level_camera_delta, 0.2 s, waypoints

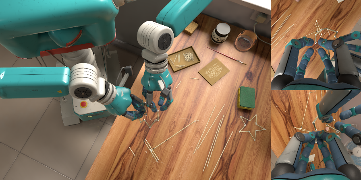R 13 699 187, 65 74 -16, 12 -31 -94, 0, tips 0 -6 123, 6 0 123, 0 6 124, -6 0 124. L 66 676 200, 8 82 -57, -57 -43 -70, 18, tips 0 15 123, 15 0 123, 0 -16 123, -15 0 123. Camera 953, 0 94 35, 100 0 0

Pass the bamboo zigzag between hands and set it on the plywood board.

R500500500500500500501t500506496i491500495m500489494r510500495 L501511491501500500501t500500500i500500500m500500500r500500500
